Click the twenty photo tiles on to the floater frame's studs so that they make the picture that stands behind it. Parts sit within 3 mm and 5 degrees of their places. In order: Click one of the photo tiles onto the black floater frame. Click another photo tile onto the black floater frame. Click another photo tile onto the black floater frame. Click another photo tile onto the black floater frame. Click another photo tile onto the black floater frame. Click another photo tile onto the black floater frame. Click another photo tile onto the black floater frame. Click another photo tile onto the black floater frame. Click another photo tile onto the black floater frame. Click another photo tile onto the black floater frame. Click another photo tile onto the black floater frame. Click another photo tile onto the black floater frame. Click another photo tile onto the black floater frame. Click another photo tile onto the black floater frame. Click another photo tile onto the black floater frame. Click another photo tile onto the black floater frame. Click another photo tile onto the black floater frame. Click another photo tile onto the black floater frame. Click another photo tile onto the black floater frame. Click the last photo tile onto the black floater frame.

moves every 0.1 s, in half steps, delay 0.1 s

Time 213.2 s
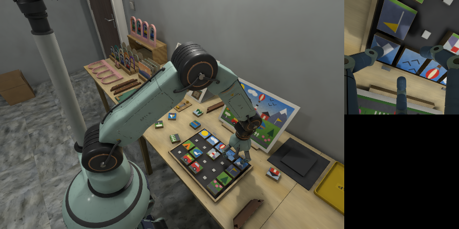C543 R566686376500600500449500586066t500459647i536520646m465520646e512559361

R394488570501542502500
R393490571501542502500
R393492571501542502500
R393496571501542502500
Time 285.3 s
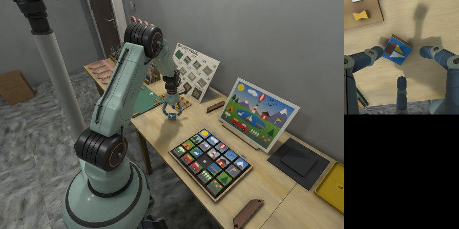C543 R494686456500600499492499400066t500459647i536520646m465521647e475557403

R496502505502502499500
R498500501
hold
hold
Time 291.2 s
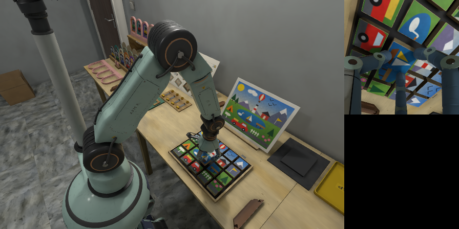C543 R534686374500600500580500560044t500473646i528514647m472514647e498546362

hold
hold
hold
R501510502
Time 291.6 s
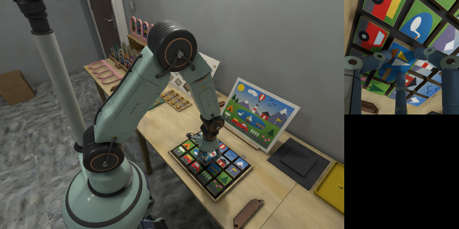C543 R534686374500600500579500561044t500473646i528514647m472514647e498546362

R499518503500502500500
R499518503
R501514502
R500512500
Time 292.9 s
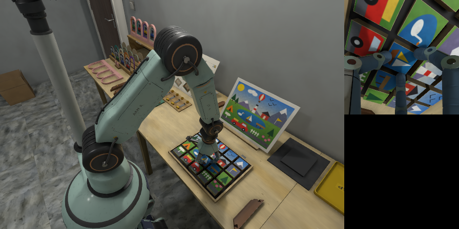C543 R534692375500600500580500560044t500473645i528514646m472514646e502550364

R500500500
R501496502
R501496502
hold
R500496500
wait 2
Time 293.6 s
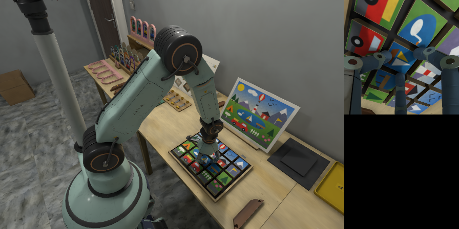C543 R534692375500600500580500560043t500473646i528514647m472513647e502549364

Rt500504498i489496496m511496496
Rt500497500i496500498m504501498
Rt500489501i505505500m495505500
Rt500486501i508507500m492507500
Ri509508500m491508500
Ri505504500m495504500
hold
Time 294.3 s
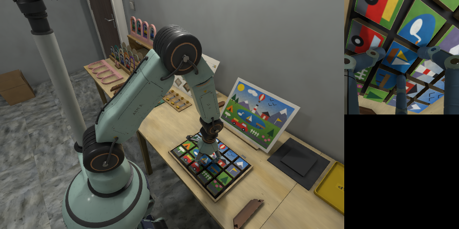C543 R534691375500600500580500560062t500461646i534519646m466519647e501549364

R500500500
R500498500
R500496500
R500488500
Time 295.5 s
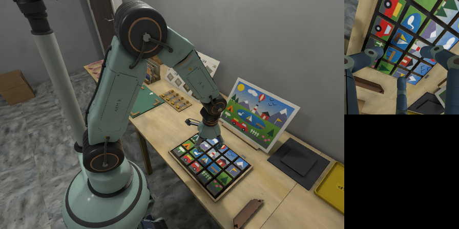C543 R532661374501600500580500560066t500459646i536521646m464521646e481533356

R474464489
R473488492
R481498494
R492500498
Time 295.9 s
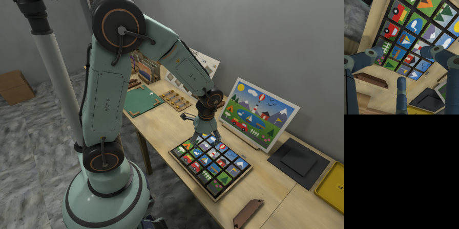C543 R527654372500600500580500560066t500459646i536521646m464521646e471528352

hold
hold
hold
hold
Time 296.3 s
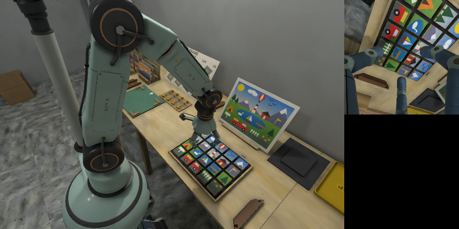C543 R526654372500600500580500560066t500459646i536521646m464521646e470528352

hold
hold
hold
hold
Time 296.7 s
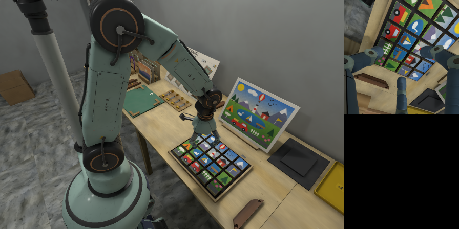C543 R526654372500600500580500560066t500459646i536521646m464521646e470528352

done
